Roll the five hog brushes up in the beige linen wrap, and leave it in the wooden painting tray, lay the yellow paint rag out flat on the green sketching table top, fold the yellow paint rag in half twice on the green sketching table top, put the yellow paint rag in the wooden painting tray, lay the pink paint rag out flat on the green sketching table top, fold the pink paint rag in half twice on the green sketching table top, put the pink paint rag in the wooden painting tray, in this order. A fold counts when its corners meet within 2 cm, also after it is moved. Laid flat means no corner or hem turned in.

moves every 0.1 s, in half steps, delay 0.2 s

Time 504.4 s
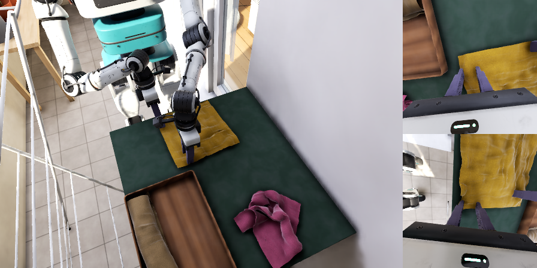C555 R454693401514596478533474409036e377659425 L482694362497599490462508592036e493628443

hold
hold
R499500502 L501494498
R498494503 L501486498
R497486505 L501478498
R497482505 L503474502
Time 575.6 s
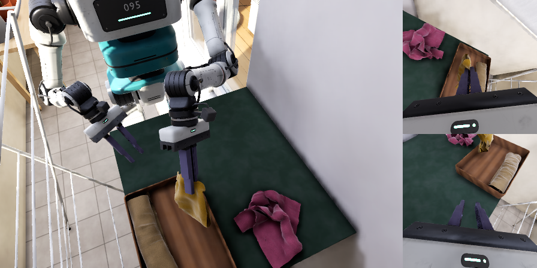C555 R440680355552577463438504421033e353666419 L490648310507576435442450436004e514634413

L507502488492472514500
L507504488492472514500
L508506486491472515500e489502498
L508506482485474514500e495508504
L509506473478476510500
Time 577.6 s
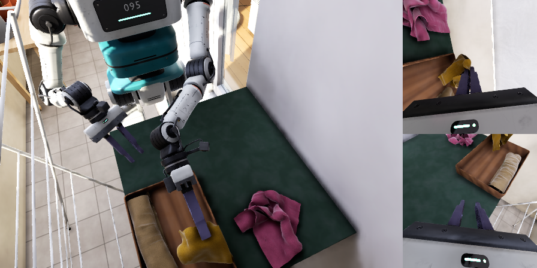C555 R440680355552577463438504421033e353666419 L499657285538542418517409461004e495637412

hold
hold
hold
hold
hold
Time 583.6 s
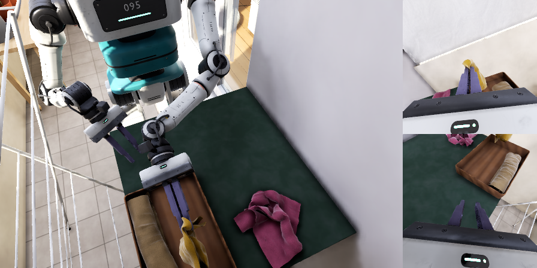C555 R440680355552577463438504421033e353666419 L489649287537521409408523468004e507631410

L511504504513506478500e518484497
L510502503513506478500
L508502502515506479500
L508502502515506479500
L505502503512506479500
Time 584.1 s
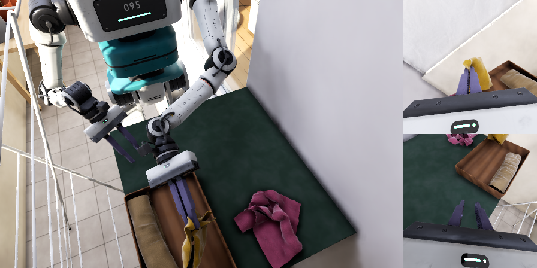C555 R440680355552577463438504421033e353666419 L492650288536525410414546478004e512628409

L502504504511506481500
L501506503511506481500
L501508503511506481500
L502510504511508481500
L501512505511508481500
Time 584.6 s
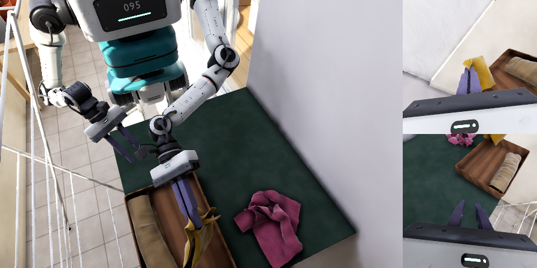C555 R440680355552577463438504421033e353666419 L493651289536529411422562488004e514625409

L500512504511508481500
L499512506511506481500
L499512506511506481500
L500512504511508481500
L501510503511508481500
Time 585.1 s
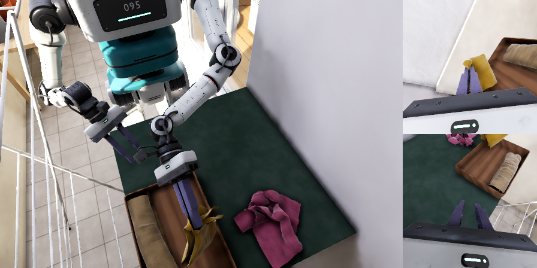C555 R440680355552577463438504421033e353666419 L494654290536532412435576501004e515624408

L501506503510506483500e503486495
L499502502506504490500
L499502502502502497500
hold
hold
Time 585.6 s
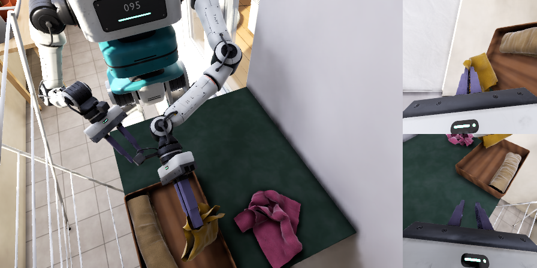C555 R440680355552577463438504421033e353666419 L494656291536534413448585512004e516622408

hold
hold
hold
hold
L498510499505502496500
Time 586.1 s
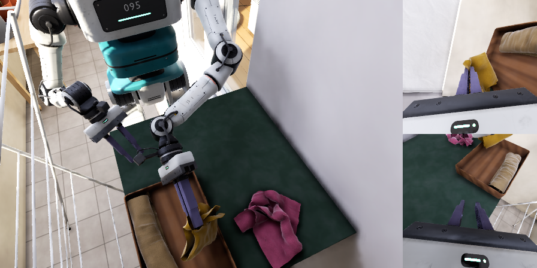C555 R440680355552577463438504421033e353666419 L494656291536534413449585513004e516622408

L497522501510504494500
L497528501512504495500
L499530502513504494500
L497530501513504494500
L497528501512504495500
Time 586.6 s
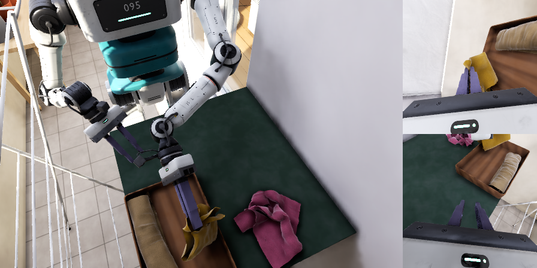C555 R440680355552577463438504421033e353666419 L493659291535537414451586517004e515622408

L492524505512504495500
L488520509512506495500
L483518513512504495500
L481518517512504495500
L478518522512504495500
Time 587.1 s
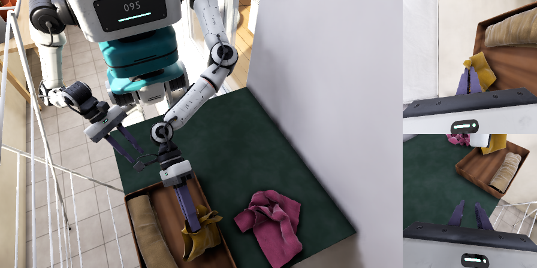C555 R440680355552577463438504421033e353666419 L491667292533546418457585530004e513622407

L476518525511504497500
L476516525511506497500
L480518523514506497500
L482518519512504495500e495494497
L482518519511504497500
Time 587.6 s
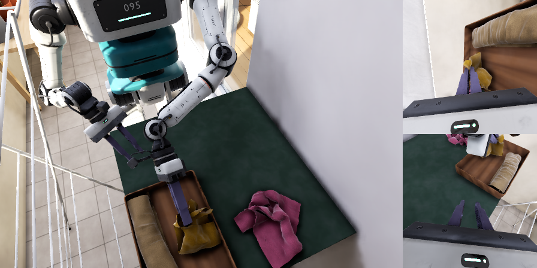C555 R440680355552577463438504421033e353666419 L485672298532553422462583541004e512623407

L483518518510504499500
L484520519510504499500
L484520519511504497500
L484520519511506497500
L484520519510506499500
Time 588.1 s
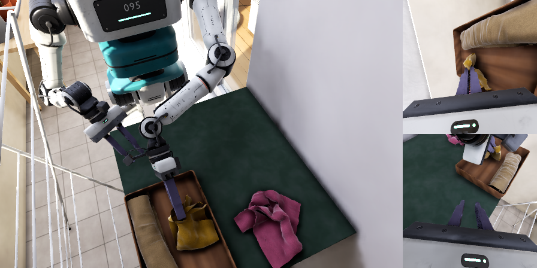C555 R440680355552577463438504421033e353666419 L481677304530560426465579551004e511623407

L487520518510504499500
L487518518511504497500
L486518520511504497500
L486516520508504498500
L486516520507502500500
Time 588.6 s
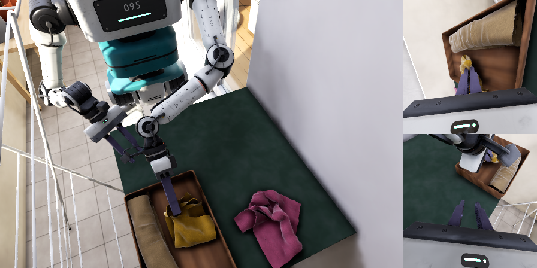C555 R440680355552577463438504421033e353666419 L477683309528567431470574560004e510624407

L486516520508502502500
L486514520508502502500
L488512521509502501500
L487512518509502501500
L488508516506502501500
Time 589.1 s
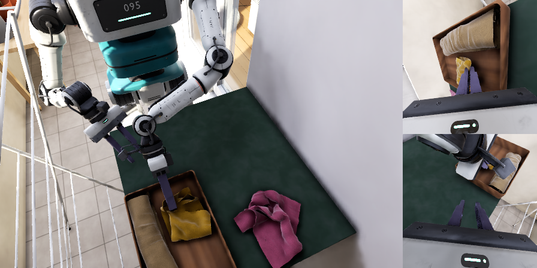C555 R440680355552577463438504421033e353666419 L473687314526572436471570566004e509625407

L491506515506500501500
L493504516
L492504514503500502500
L493504512505500503500
L495502509
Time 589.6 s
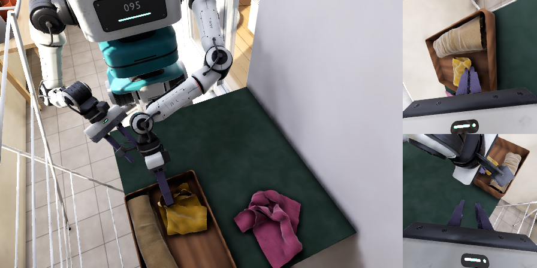C555 R440680355552577463438504421033e353666419 L470689319525576440471565570004e509626408

L497500505
hold
hold
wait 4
L501500498502500501510
L501498498502500501508
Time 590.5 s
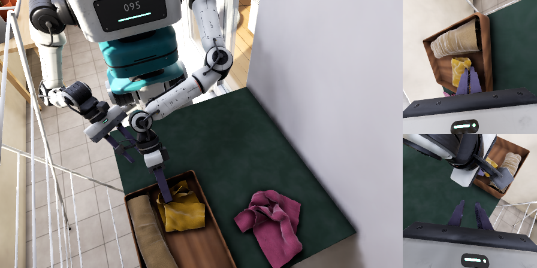C555 R440680355552577463438504421033e353666419 L469689321524577441470563571004e509626408

L500498496
L501496494500500500514e498490496
hold
L501494498
L498494503
